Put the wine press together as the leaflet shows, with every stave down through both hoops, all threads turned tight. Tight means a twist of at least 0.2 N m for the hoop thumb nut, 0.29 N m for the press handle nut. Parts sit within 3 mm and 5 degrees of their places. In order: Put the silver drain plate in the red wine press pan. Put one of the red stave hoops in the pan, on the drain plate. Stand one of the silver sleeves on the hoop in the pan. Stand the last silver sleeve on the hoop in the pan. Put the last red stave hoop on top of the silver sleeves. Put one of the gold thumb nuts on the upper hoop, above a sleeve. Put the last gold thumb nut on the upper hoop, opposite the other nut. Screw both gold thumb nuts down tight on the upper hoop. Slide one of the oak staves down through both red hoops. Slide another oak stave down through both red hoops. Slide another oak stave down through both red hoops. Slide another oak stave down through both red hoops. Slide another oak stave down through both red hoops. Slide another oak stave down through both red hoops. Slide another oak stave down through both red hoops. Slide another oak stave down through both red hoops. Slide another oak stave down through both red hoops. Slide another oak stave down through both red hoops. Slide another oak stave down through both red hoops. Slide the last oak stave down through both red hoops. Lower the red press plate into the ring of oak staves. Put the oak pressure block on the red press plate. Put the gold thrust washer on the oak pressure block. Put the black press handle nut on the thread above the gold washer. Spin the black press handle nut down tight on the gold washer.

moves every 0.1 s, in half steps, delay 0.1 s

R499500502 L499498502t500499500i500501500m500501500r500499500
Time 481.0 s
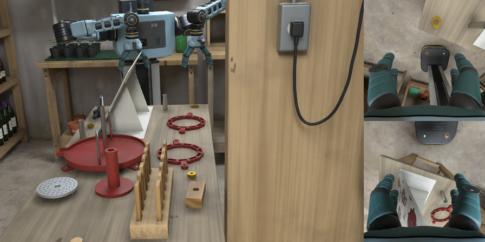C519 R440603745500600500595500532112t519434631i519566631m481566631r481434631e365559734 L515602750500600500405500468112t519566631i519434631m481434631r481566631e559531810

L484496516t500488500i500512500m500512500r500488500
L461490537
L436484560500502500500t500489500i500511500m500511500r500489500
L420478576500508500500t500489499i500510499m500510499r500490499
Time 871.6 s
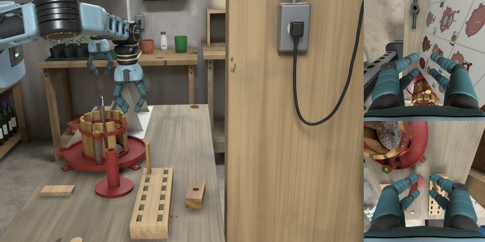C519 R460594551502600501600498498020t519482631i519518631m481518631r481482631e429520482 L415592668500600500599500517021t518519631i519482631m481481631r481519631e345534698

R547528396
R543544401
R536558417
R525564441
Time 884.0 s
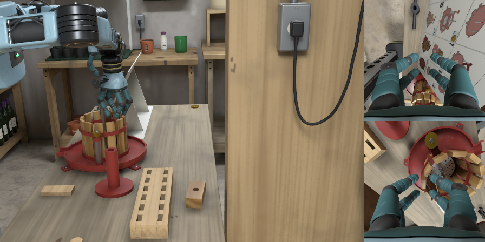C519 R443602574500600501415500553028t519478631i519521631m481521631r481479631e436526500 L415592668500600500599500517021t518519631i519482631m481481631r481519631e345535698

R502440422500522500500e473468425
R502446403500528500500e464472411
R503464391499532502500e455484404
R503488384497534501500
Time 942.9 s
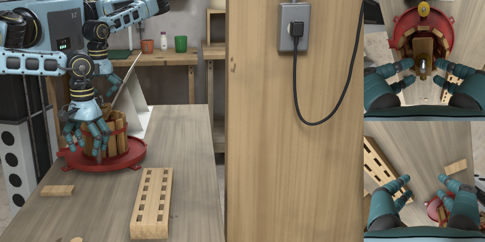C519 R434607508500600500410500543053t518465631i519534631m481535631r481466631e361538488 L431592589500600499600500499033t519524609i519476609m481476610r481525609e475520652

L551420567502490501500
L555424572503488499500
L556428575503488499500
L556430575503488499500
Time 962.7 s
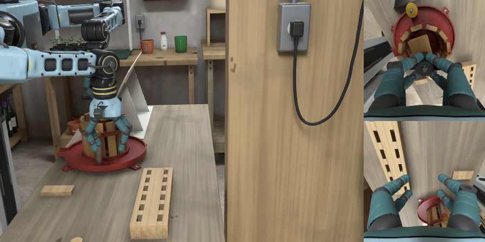C519 R447607511500600500400500506053t518465631i519534631m481535631r481466631e388539465 L429596587500600500587500450002t519509629i519491631m481488630r481513630e432534663

L500500500500588500500
L500500500500546500500
hold
hold
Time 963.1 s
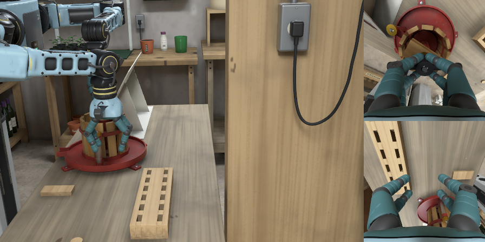C519 R448607511500600500400500506053t518465631i519534631m481535631r481466631e388538465 L429596587500600500553500415002t519509630i519491631m481488630r481513630e432534663

hold
L500502500t499494497i500514493m500511495r500488495
Lt500498499i500505498m500504499r500496499
Lt500501500i500499500m500499500r500501500
Lt500503500i500497500m500497500r500503500
L500502500t500505500i500495500m500495500r500505500
Lt499515501i500483499m500487500r500514500
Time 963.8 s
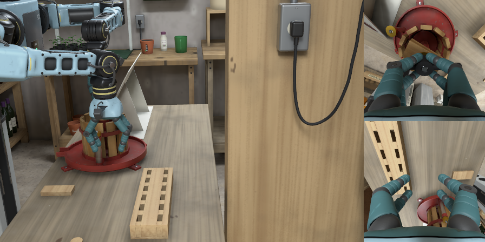C519 R447607511500600500400500506053t518465631i519534631m481535631r481466631e388538465 L430596587500600500553500415007t520511630i519489632m481486630r481515630e432534663

Lt499515501i500482498m500485500r500515500
Lt499510501m500485500r500508500
Li500496499m500497500r500501500
Li500501501m500502501
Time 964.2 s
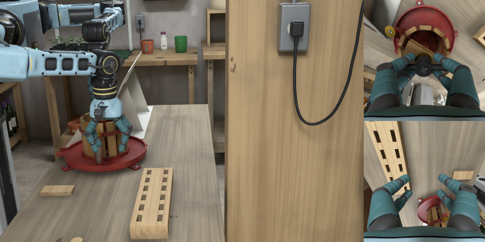C519 R448607511500600500400500506053t518465631i519534631m481535631r481466631e388538465 L430596587500600500553500415037t519526631i519472630m481471630r481528631e432534663

Lt500499500i500503501
hold
L497496501
L497478501m500501500
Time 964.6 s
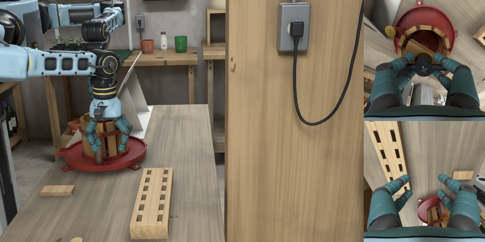C519 R448607511500600500400500506053t518465631i519534631m481535631r481466631e388538465 L430596587501600500553500415035t519525631i519474631m481474631r481526631e432534663

L497458501
L497446501e498470499
L497446503
L497462501
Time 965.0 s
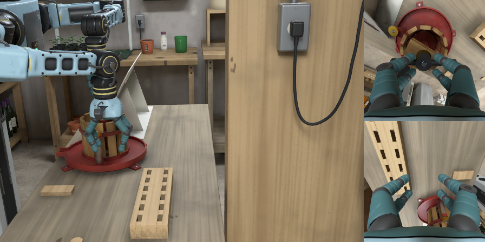C519 R447607511500600500400500506053t518465631i519534631m481535631r481466631e388538465 L430589586501600500553500415034t519525631i519475631m481475631r481525631e432529663

hold
L499494502
hold
hold
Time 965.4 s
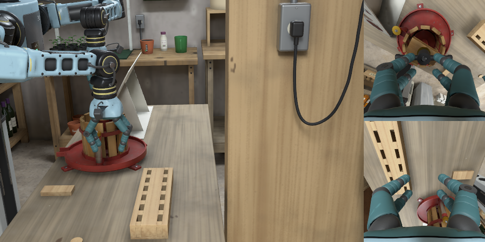C519 R448607511500600500400500506053t518465631i519534631m481535631r481466631e388538465 L430586586501600500553500415034t519525631i519475631m481475631r481525631e432528663

hold
Lt500494502i500504502m500503502r500498503
Lt500474502i500506506m500506506r500493506
Lt500456496i500507508m500510507r500489508
Lt500446484i500513507m500514506r500488506
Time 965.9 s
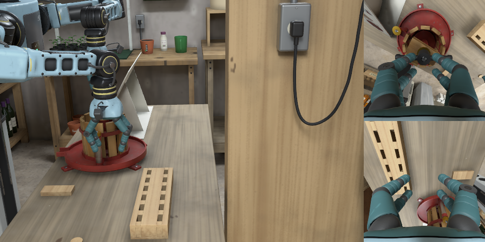C519 R448607511500600500400500506053t518465631i519534631m481535631r481466631e388538465 L430585587501600500553500415018t518512634i519478634m481477635r481523635e432528663

Lt500460483m500510503r500489504
Lt500477487i500511501r500493501
Lt500484488i500508500m500504500r500496500
Lt498491493i500516497m500502499r500498497
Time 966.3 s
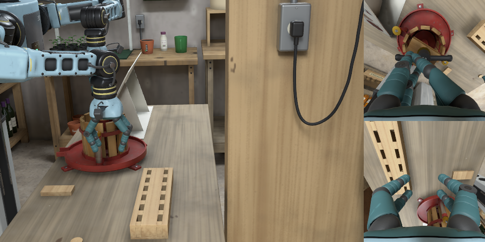C519 R448607511500600500400500506053t518465631i519534631m481535631r481466631e388538465 L430585587501600500553500415000t518482630i519471641m481488639r481512640e432528663

Lt493499496i500516491m500502491r500499490
Lt487514502i500516476m500499476r500498476
Lt487515501i500514470m500498471r500502469
Lt489516502i500510471m500499473r500504476
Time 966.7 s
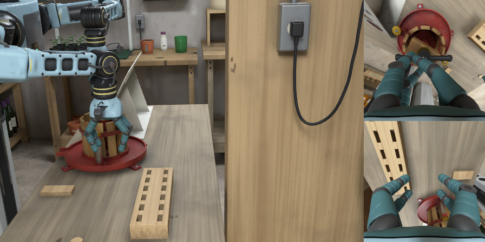C519 R448607511500600500400500506053t518465631i519534631m481535631r481466631e388538465 L430586586501600500553500415000t510488630i519479632m481491628r481508628e432528663

Lt495507499i500503481m500496486
Lt497504500i500499493
Li500498497m500497497r500503497
L502500501t499500500i500500497m500499497r500501497
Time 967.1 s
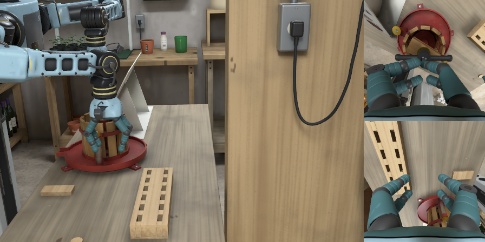C519 R448607511500600500400500506053t518465631i519534631m481535631r481466631e388538465 L430585586501600500553500415000t503499630i519485609m481488608r481512609e432528663

L520500497t499499500i500501497r500500497
L541502491r500500498
L553514487i500501499
L551530488t499499501i500501499
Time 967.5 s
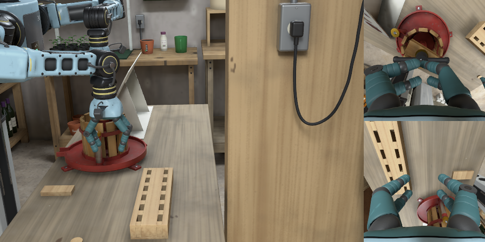C519 R447607511500600500400500506053t518465631i519534631m481535631r481466631e388538465 L434586585500600500553500415000t502499631i519486606m481488606r481513606e432529661

L534546493t499500501
L513552492t499501501i500501499
L485538471
L459518447
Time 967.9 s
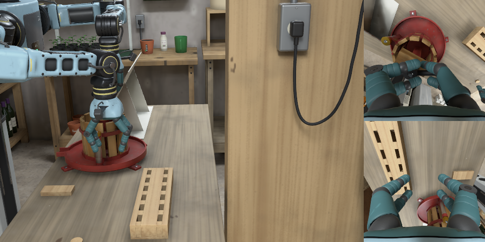C519 R448607511500600500400500506053t518465631i519534631m481535631r481466631e388538465 L440594583500600501553501415000t501499632i519487606m481488606r481513606e433534658

L430504446e504500446
L411500464e502496465
L404500502e500494494
L408500538e498496523
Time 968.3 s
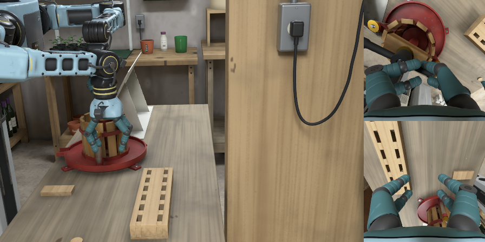C519 R448607511500600500400500506053t518465631i519534631m481535631r481466631e388538465 L428595575501600501553500415000t501500632i519487605m481488606r481513606e433533651

L433500570e495494556
L460500590499500502500
L500500596
L534500590
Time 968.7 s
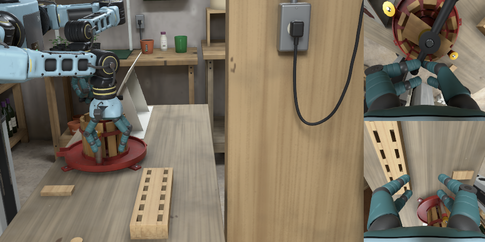C519 R447607511500600500400500506053t518465631i519534631m481535631r481466631e388539465 L418595586501600499553499415000t501501633i519487605m481488606r481513606e432532664

L566500566
L586500539
L592500498t500499500
L587500465
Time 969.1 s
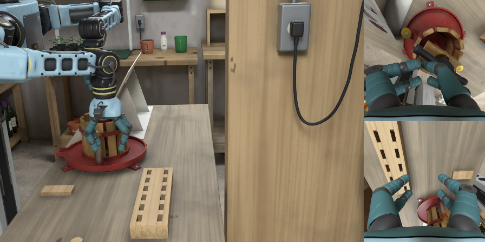C519 R447607511500600500400500506053t518465631i519534631m481535631r481466631e388539465 L430595597500600500553500415000t501499632i519487605m481488606r481513606e429533673

L562500433
L532500414e520500412
L492500408t500502501e516498412
L458498413t500503501e510496419
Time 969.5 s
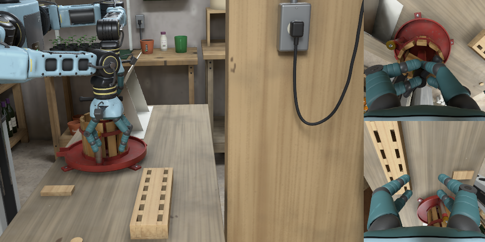C519 R448607511500600500400500506053t518465631i519534631m481535631r481466631e388538465 L440596585499600501553501415000t501498632i519487605m481488606r481513606e433533659

L426500438e504496440
L408498467e502502465
L404498507
L411498541
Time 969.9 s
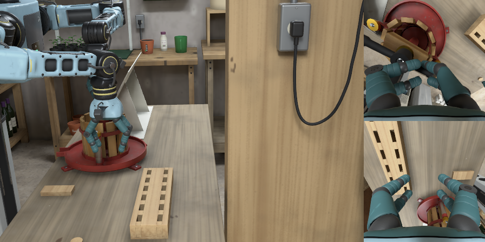C519 R448607511500600500400500506053t518465631i519534631m481535631r481466631e388538465 L428595575501600501553500415000t502501633i519487605m481488606r481513606e433533651

L436502573
L464500589t499499499e490494583
L503500594e483492591
L535500587t499498498e478492592
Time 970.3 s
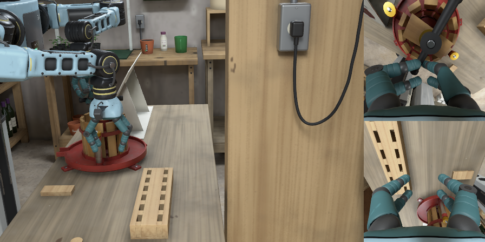C519 R447607511500600500400500506053t518465631i519534631m481535631r481466631e388539465 L418596587501600499553499415000t501502633i519487605m481488606r481513606e432533664

L568500564t500497498
L587500535
L592500497t499498499
L584500462t499500500
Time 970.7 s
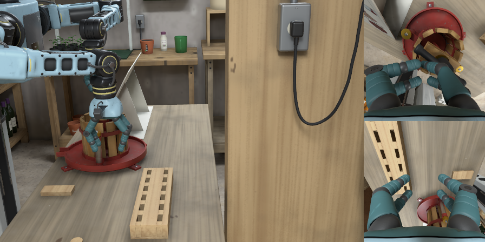C519 R447607511500600500400500506053t518465631i519534631m481535631r481466631e388539465 L430596597500600500553500415000t502498631i519487605m481488606r481513606e429533672

L559500430
L529500413t499501500
L490500407
L455500416t499502501e510500419
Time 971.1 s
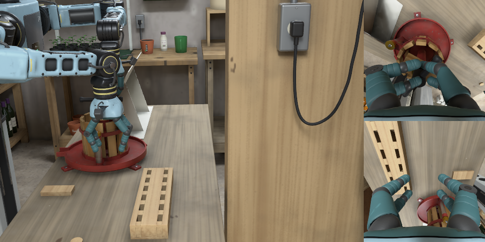C519 R448607511500600500400500506053t518465631i519534631m481535631r481466631e388539465 L440596585499600501553501415000t502497631i519487605m481488606r481513606e433534658

L425498442e504494440
L406498471t499502501
L403500510t499502501
L413500543
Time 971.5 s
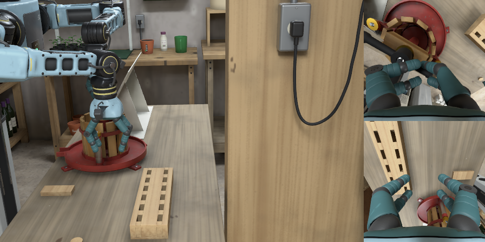C519 R448607511500600500400500506053t518465631i519534631m481535631r481466631e388538465 L427596575501600500553500415000t501500632i519487605m481488606r481513606e433533651

L440500574
L470500591
L507500596t500498499
L540500586
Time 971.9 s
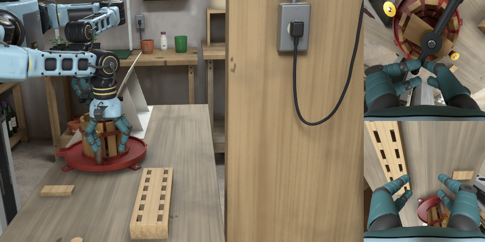C519 R447607511500600500400500506053t518465631i519534631m481535631r481466631e388538465 L418596587501600499553499415000t501502634i519487605m481488606r481513606e431533665

L570500561t500498498
L589500531t500499499e490496528
L592500492t500499499e504498489
L582500459e515500452
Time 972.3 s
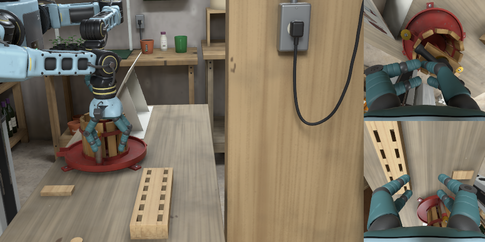C519 R447607511500600500400500506053t518465631i519534631m481535631r481466631e388538465 L430596597500600500553500415000t501499632i519487605m481488606r481513606e429533672

L555500428e520500424
L525500411
R497498501 L486500408
L453498418
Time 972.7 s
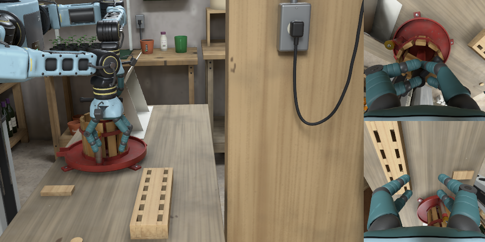C519 R448607511500600500400500506053t518465631i519534631m481535631r481466631e388539465 L440596584499600501553501415000t501498631i519487605m481488606r481513606e433533658

L423498443
L411498471t499502501
L431500491
L464500500t499501501
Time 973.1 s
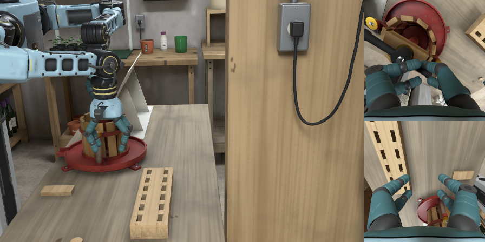C519 R448607511500600500400500506053t518465631i519534631m481535631r481466631e388539465 L428596575501600500553500415000t501500632i519487605m481488606r481513606e433533650

hold
hold
Lt500501500
L494500504
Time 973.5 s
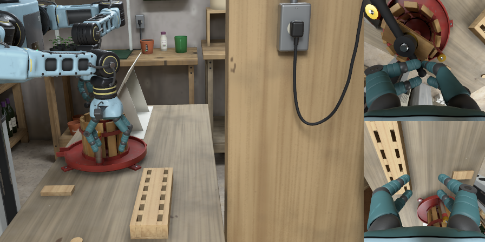C519 R448607511500600500400500506053t518465631i519534631m481535631r481466631e388539465 L425596574500600500553500415000t501501633i519487605m481488606r481513606e433534650

L479500512t500499499
L464500523t500499499
L457500538t500497499
L461498544t500497499e498490531
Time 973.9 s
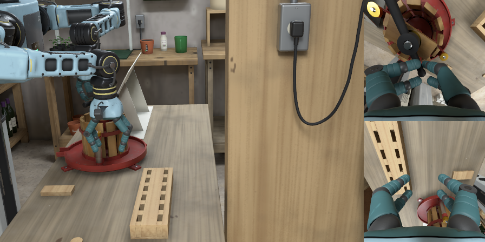C519 R448607511500600500400500506053t518465631i519534631m481535631r481466631e388539465 L422597577501600500553500415000t501502633i519487605m481488606r481513606e433534653

L473498533
Lt500497499
L496500505
hold
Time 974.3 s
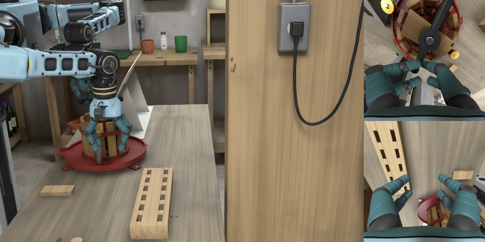C519 R447607511500600500400500506053t518465631i519534631m481535631r481466631e388538465 L418596582501600500553499415000t501500633i519487605m481488606r481513606e433532656

Lt500498499
L496498505
L495498513
L493498521
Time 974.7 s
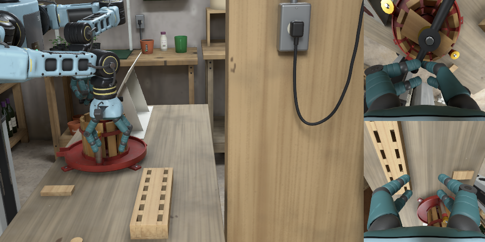C519 R448607511500600500400500506053t518465631i519534631m481535631r481466631e388538465 L418596582500600500553500415000t501499632i519487605m481488606r481513606e433532657

L493500527
L496500530
L498500531t500499499
L502498530
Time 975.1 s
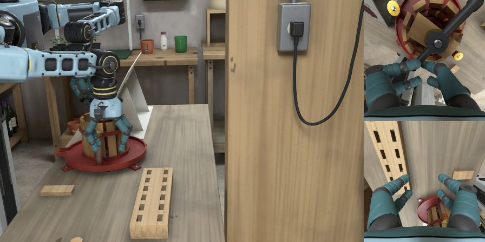C519 R448607511500600500400500506053t518465631i519534631m481535631r481466631e388538465 L417597586500600500553500415000t501499632i519487605m481488606r481513606e432532661

L505498529
L507500528
L510500527
L512500527
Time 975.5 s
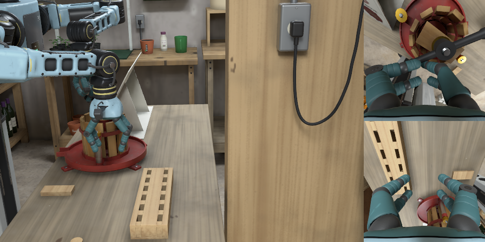C519 R448607511500600500400500506053t518465631i519534631m481535631r481466631e388538465 L418596591500600500553500415000t501500632i519487605m481488606r481513606e431532666

L514500526
L517500525
hold
hold
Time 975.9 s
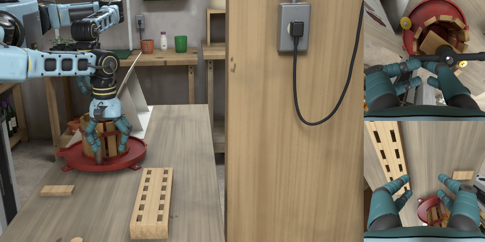C519 R447607511500600500400500506053t518465631i519534631m481535631r481466631e388538465 L420596594500600500552500415000t501500632i519487605m481488606r481513606e430532670

Lt500497499
hold
hold
L496486501
L488466498500498500500t500498500
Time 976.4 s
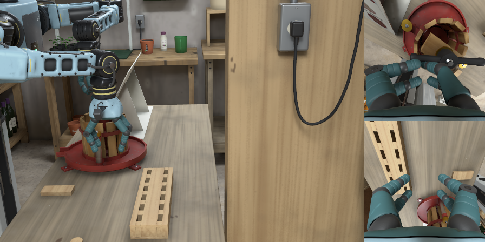C519 R447607511500600500400500506053t518465631i519534631m481535631r481466631e388539465 L421596595500600500552500415000t501500632i519487605m481488606r481513606e430532670

L486444504500494500500
L486428516500488500500t500501501
L498416542500478500500
L508412567500468500500t500502500e465460568
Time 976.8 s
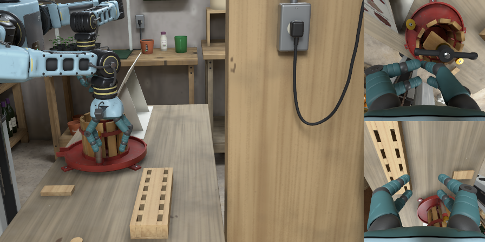C519 R448607511500600500400500506053t518465631i519534631m481535631r481466631e388538465 L419586596501600500557499418000t501498632i519487605m481488606r481513606e428527673

L520418588500462500500t500501500e452466587
L525428598501458503500e443470590
L525442602501456503500
L525454602501456503500
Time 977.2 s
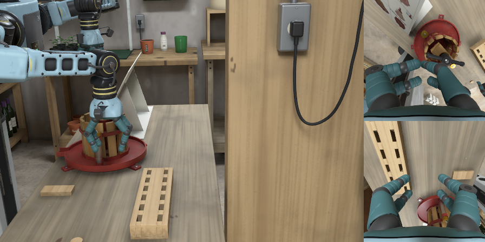C519 R448607511500600500400500506053t518465631i519534631m481535631r481466631e388538465 L423572611501600499574499433000t501499632i519487605m481488606r481513606e419521690

L525468604502456501500
L526476607502456501500
L528482612502454501500
L529482616502454501500
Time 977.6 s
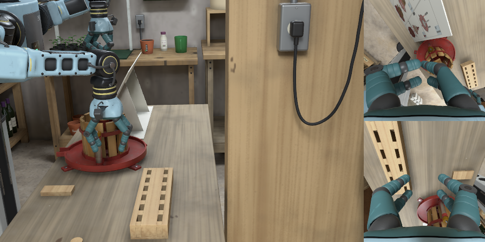C519 R448607511500600500400500506053t518465631i519534631m481535631r481466631e388538465 L428566629500600499589499455000t501499632i519487605m481488606r481513606e405524704

L530484621502456501500
L530484621503460499500e419512544
L527486609503466499500
L522486593503472499500
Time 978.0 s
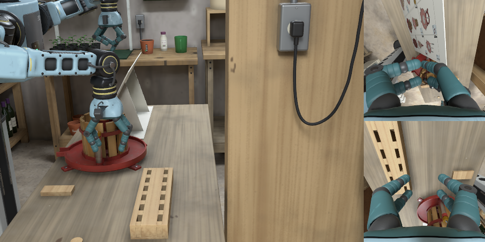C519 R448607511500600500400500506053t518465631i519534631m481535631r481466631e388538465 L434563650500600499598499480000t501499632i519487605m481488606r481513606e390526713

L513492560502482501500
hold
hold
hold
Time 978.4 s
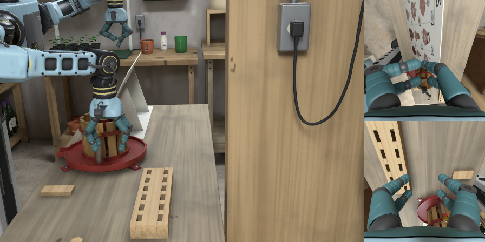C519 R448607512500600500400500506053t518465631i519534631m481535631r481466631e388538465 L436562660500600499600500490000t501499632i519487605m481488606r481513606e386527714

hold
hold
hold
Lt501504501i500499503m500498503r500502503
Lt505520505i500488515m500488515r500512515
